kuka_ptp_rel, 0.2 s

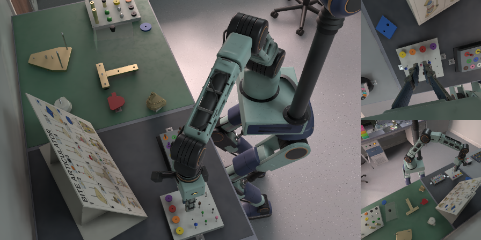R joints -57 33 5 78 -3 70 45, 310 489 78, 0 0 -100, 30 -95 0, 15. Torso joints 238. Base. Camera 325 976 1138, 0 -60 -80, -100 1 -1

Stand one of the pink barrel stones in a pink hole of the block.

PTP_REL {A1 0.04, A2 0.37, A3 -0.02, A4 0.34, A5 -0.03, A6 -0.70, A7 -0.03}
